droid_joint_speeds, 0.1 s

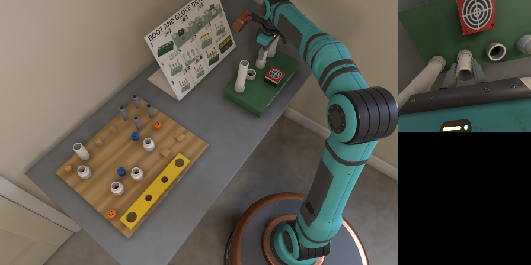R joints 27 13 94 0 74 -42, 699 -321 115, -1 0 -100, -27 96 0, 32. Base. Camera 156 432 989, 40 -30 -87, -60 -80 0

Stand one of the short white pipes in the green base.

[0.00, 0.02, 0.03, 0.00, -0.04, 0.00, 0.80, 0.000, 0.000, 0.00]
